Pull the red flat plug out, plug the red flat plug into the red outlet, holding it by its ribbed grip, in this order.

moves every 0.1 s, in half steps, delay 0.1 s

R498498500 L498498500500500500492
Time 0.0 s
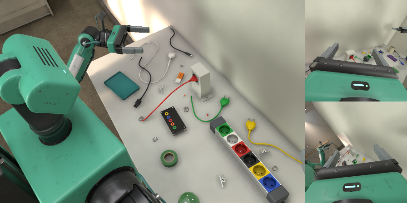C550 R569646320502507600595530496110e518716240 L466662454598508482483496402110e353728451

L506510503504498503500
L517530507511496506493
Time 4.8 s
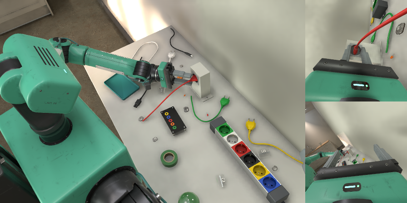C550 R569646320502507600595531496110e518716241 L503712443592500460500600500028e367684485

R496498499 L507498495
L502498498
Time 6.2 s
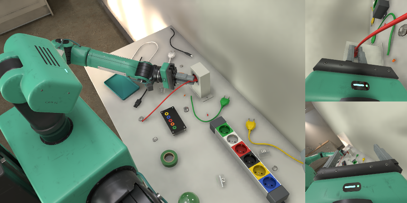C550 R569646320502507600595531496110e518716240 L504711442592500461500600500012e367686485

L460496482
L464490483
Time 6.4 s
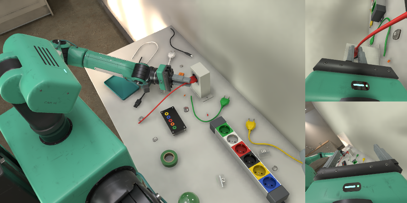C550 R568646320502507600595530496110e518716241 L498711440592500460500600500012e362685484

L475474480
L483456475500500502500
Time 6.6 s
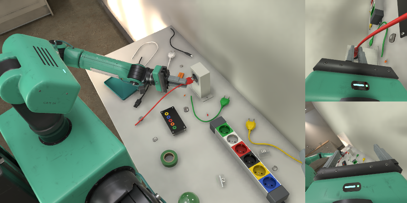C550 R569646320502507600595530496110e518716241 L496710438592500460500600500013e360685483

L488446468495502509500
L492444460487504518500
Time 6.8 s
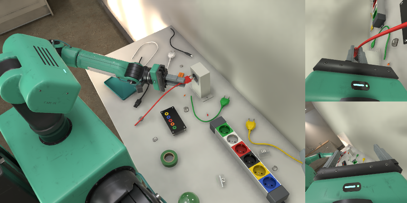C550 R569646320502507600595531496110e518716241 L495705435592502460498600499014e358684483

L498450459482504526500
L500458462480504529500
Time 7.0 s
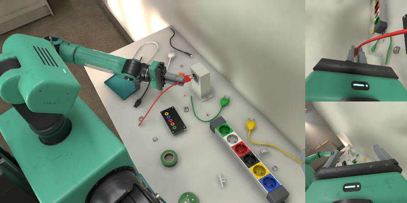C550 R569646320502507600595530496110e518716241 L494699431591507459490599493012e358680484

L502466462479504531500
L502470460481502532500
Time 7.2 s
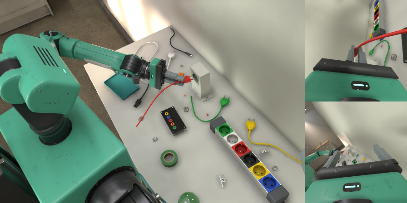C550 R569646320502507600595531496110e518716241 L495695427589514457478597486012e361675486

L504474456481500532500
L505478452479498531500
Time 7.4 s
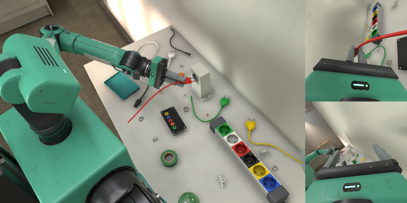C550 R569646320502507600595531496110e518716241 L495692423587521455466592479012e364669488

L509480451480496529500
L511484451482494530500
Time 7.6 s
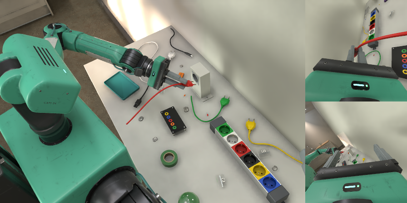C550 R569646320502507600595531496110e518716241 L497689416584530454454583469012e371670489

L513488449482490530500
L516492448480488527500e571522498
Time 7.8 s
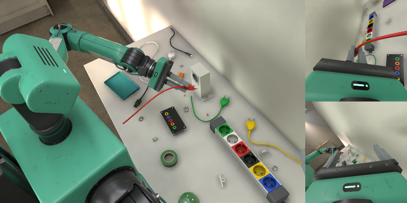C550 R569646320502507600595531496110e518716241 L498688413582535454447577464012e374671489

L520496448480484525500
L524498449480482525500
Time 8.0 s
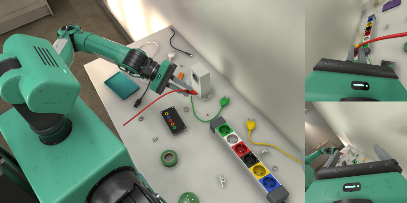C550 R569646320502507600595531496110e518716240 L501688405580541456441566454012e387675489

L526502447480482525500
L528504449480480523500
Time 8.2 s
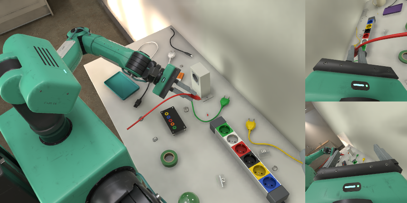C550 R569646320502507600595531496110e518716240 L503688401579544458439559447012e391677488

L530506450481478521500
L529510452481476521500e590528467
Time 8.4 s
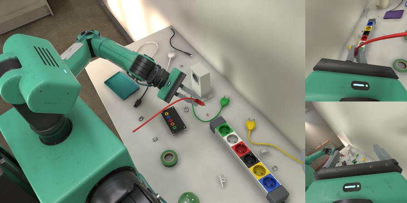C550 R569646320502507600595531496110e518716240 L507689396578549461439549438012e401681486

L531512454481476521500e586526462
L531516456481476519500e579530459
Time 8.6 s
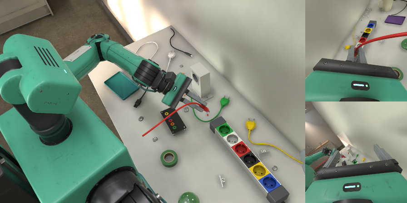C550 R569646320502507600595531496110e518716240 L510690390577552464441539429012e411684482

L530520458481474519500e573532454
L530522460481474517500e568532451
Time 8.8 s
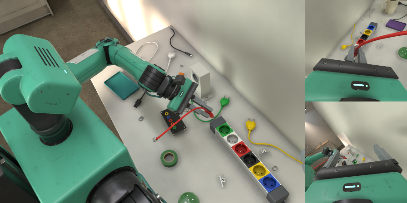C550 R569646320502507600595531496110e518716240 L514692385576556467445529421012e420687477

L530524464481474517500
L527528466481474517500
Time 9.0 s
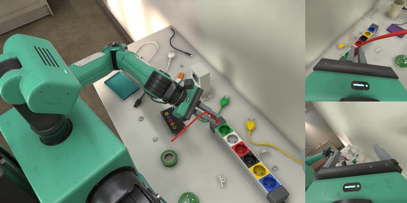C550 R569646320502507600595531496110e518716240 L519696380575560472454517413012e431693470

L527532470482476516500
L524536473484480514500
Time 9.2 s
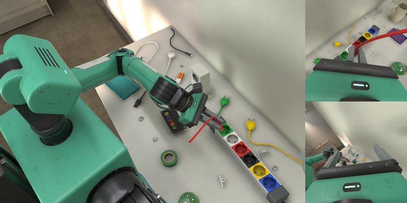C550 R569646320502507600595531496110e518716240 L522700377574563474462508408012e435697464

L519540481489486508500
L512538488493492505500
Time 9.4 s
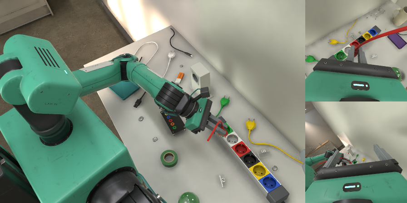C550 R569646320502507600595531496110e518716240 L524703375573564475466503406012e437699462

L505522495496496501500
L500506498
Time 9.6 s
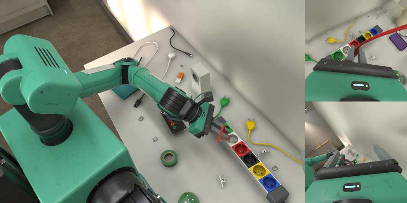C550 R569646320502507600595531496110e518716240 L526707374572565476468500405012e437702459

hold
hold
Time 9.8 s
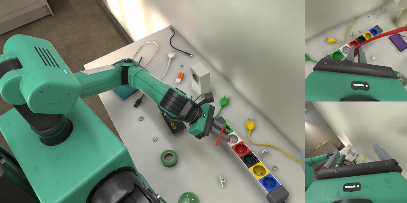C550 R569646320502507600595530496110e518716240 L526707374573564476468500405012e437703459

hold
hold
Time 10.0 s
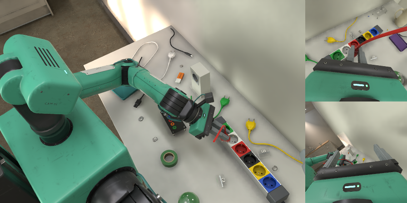C550 R569646320502507600595531496110e518716240 L526707373573564476468500405012e437703459

hold
L496496501
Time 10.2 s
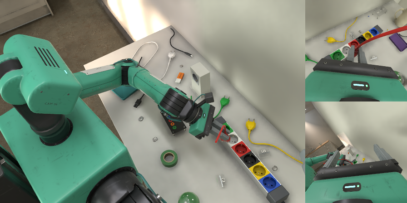C550 R569646320502507600595531496110e518716240 L526707374573564476468500405012e437703459

hold
hold
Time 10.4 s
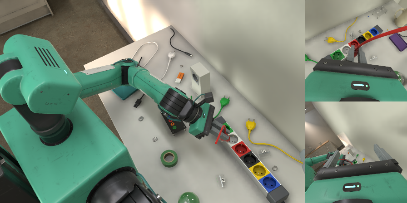C550 R569646320502507600595531496110e518716240 L526707374573564476468500405012e437703459

hold
hold
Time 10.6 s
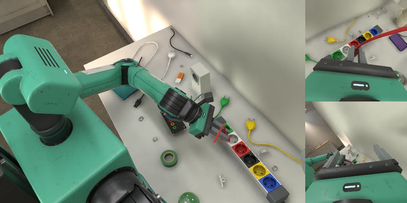C550 R569646320502507600595531496110e518716240 L526707374573564476468500405012e437703459

hold
L513500496
L527500492500500502500
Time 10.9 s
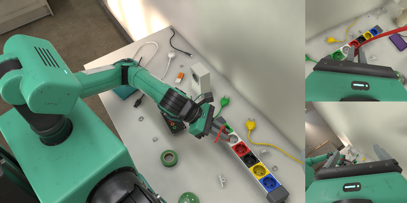C550 R569646320502507600595531496110e518716240 L526707374573564476468500405012e437703459

L540502488501500504500
L544508488
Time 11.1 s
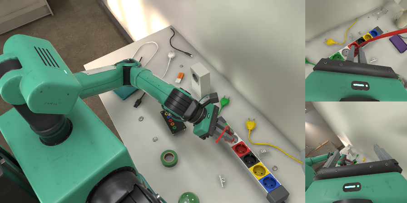C550 R569646320502507600595531496110e518716240 L530708373572565476468500405012e439702457

L538518489502500502500
L529524492
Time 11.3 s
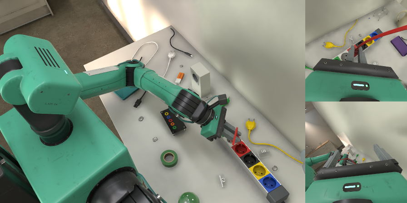C550 R569646320502507600595531496110e518716240 L536710371571567476468500405012e444702454

L517530496
L504534499
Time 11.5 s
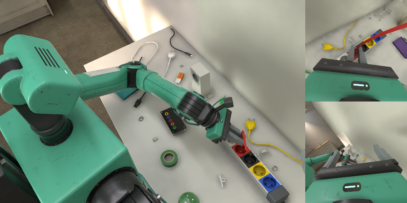C550 R569646320502507600595531496110e518716240 L539712370571567477468500405012e445702453

L500526500
L498516500
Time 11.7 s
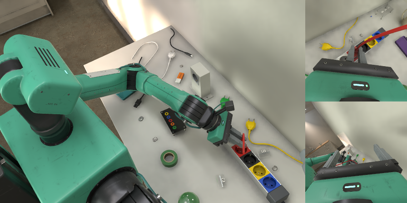C550 R569646320502507600595531496110e518716240 L539717370571567477468500405012e443705452

L498508500
hold
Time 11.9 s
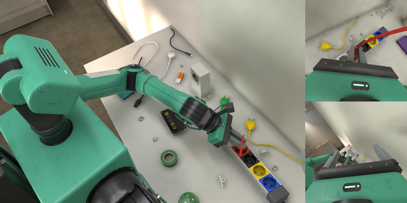C550 R569646320502507600595531496110e518716240 L539718370571567477468500405012e443705452

hold
hold
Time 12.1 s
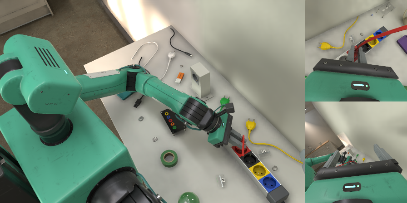C550 R569646320502507600595531496110e518716240 L539718370571567477468500405012e443705452

hold
hold
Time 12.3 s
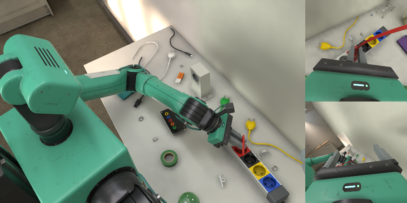C550 R569646320502507600595531496110e518716240 L539718370571567477468500405012e443705452

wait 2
L496500499
L496502499
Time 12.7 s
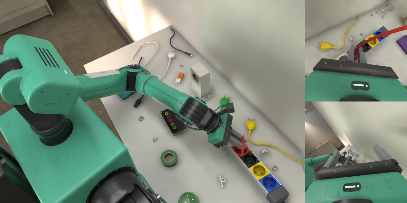C550 R569646320502507600595531496110e518716240 L539718370571567477468500405012e443705452

L498506500498500498500
L498508500
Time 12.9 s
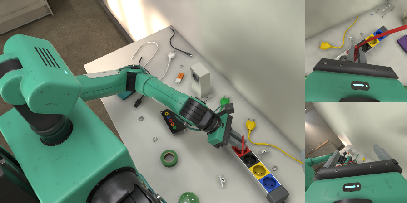C550 R569646320502507600595531496110e518716240 L539719370571567476468500405012e443706452

L496510501
L498510502
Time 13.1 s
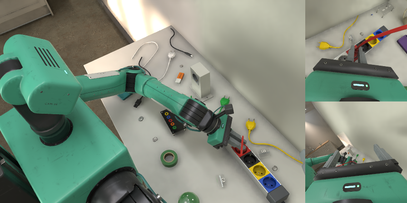C550 R569646320502507600595531496110e518716240 L539720370571566476468500405012e442707451

L498510502
L498512502e500496502
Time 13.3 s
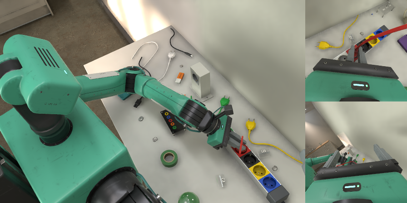C550 R569646320502507600595530496110e518716240 L539720370572566476468500405012e442707451

L498516502e500498502
L498514502e498502498
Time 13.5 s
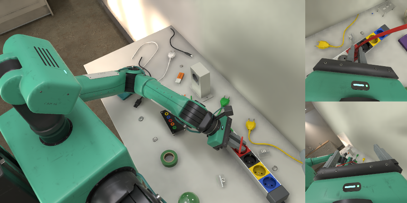C550 R569646320502507600595531496110e518716240 L539722370572566476468500405012e441707452

L498516502e498506498
L498518502e498506498
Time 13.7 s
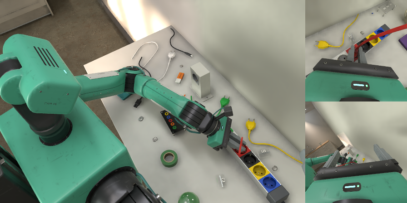C550 R569646320502507600595530496110e518716240 L539722370572565476468500405012e441707452

L498520502e499506496
L498520502501500504500e499504496
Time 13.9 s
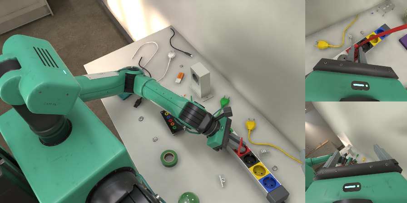C550 R569646320502507600595530496110e518716240 L539723370572565476468500405012e441708452

L498516502
L498518502
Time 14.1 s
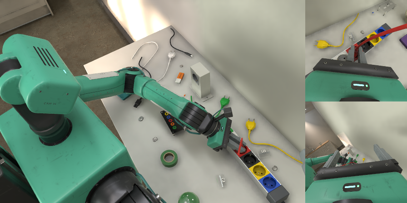C550 R569646320502507600595530496110e518716241 L539723370572565476468500405012e440708451

L498520502
L498522502
L498498500500500500500
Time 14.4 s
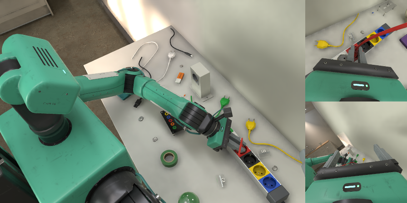C550 R569646320502507600595530496110e518716241 L539723370572564476468500405012e440708451

L498500502500500502500
hold
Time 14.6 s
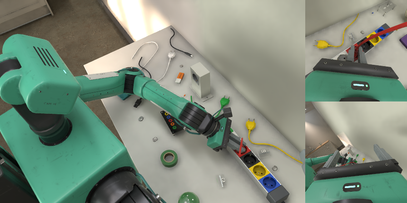C550 R569647320502507600595531496110e518716241 L539723370572565476468500405012e440708451

hold
hold
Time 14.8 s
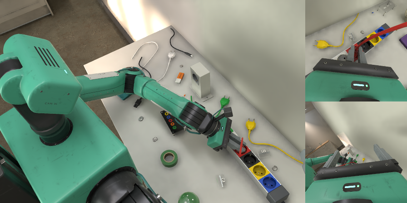C550 R569646320502507600595531496110e518716240 L539723370572565475468500405012e440708452

hold
L498500502502500502500
L498498502
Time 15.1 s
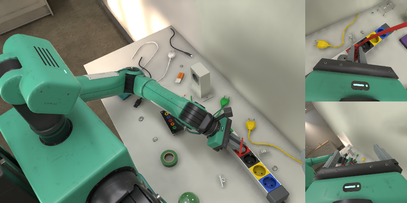C550 R569646320502507600595531496110e518716240 L539723370572565475468500405012e440708452

L498496502
hold
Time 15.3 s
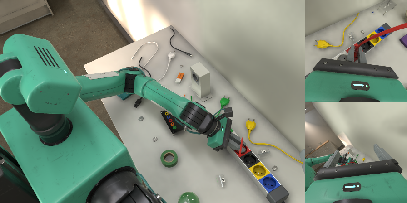C550 R569646320502507600595531496110e518716240 L539723370571566476468500405012e441708452

hold
L498494502500500500514
hold
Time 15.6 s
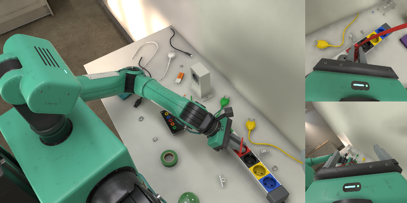C550 R569646320502507600595531496110e518716240 L539723370571566476468500405012e441708452

hold
L496500499
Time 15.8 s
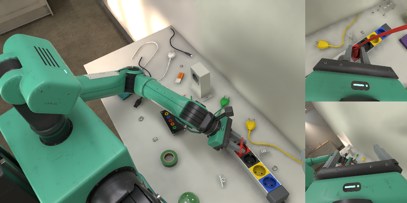C550 R569646320502507600595531496110e518716240 L539723370571566475468500405026e441707452

L492494501502500500504
L481482503
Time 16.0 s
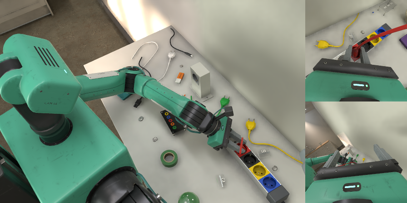C550 R569646320502507600595531496110e518716240 L539723370571566476468500405026e441707452

L468466510500500500510
L455450516
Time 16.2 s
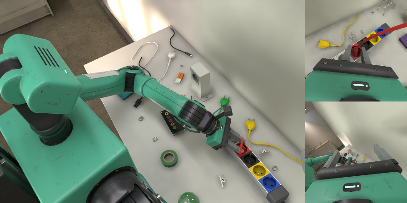C550 R569646320502507600595531496110e518716241 L537721371571566476468500405039e440706454

L447440519
L441434520
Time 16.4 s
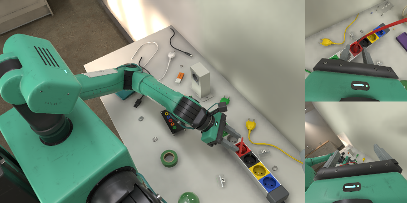C550 R569646320502507600595531496110e518716240 L532715373571566476468500405040e438704457

L445438516
L456450514
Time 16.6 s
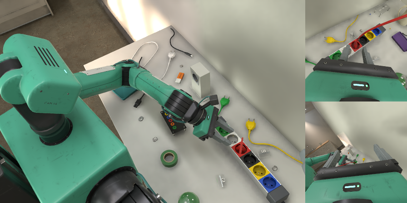C550 R569646320502507600595531496110e518716240 L527709374571566476468500405040e437703459

L471468508
L486486502
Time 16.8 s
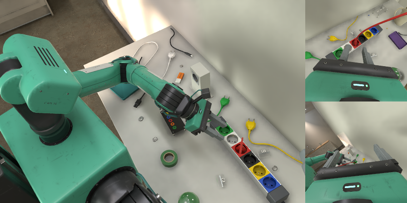C550 R569646320502507600595531496110e518716240 L522704376571566476468500405040e436700461

L496496501
hold
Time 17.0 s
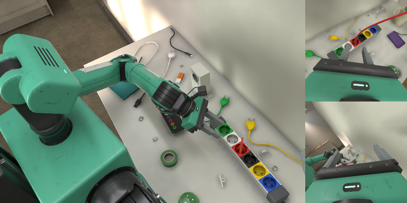C550 R569646320502507600595531496110e518716240 L520702376571566476468500405040e436700462

hold
hold
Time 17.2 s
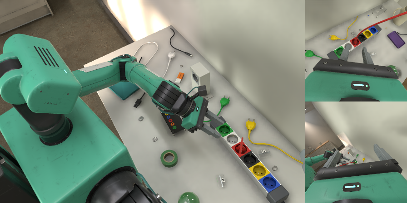C550 R569646320502507600595531496110e518716240 L520702376571566476468500405040e436700462

hold
hold
